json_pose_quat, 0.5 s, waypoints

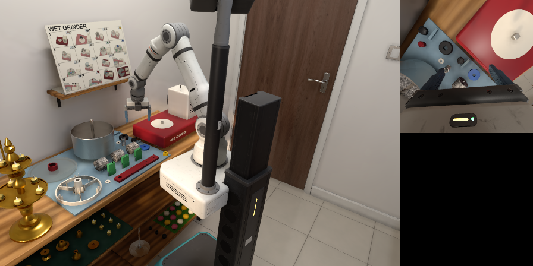R 584 23 936, 13 -6 -99, -49 -87 -1, 107. Base. Camera -656 809 1611, 62 -64 -46, -69 -72 6
{"arm": {"position": [0.584, 0.023, 0.936], "rotation": [0.014, 0.965, -0.253, 0.071], "gripper": 0.107}, "base": [0.000, 0.000, 0.000]}

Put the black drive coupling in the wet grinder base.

{"arm": {"position": [0.670, 0.069, 0.838], "rotation": [0.021, 0.955, -0.285, 0.086], "gripper": 0.070}}
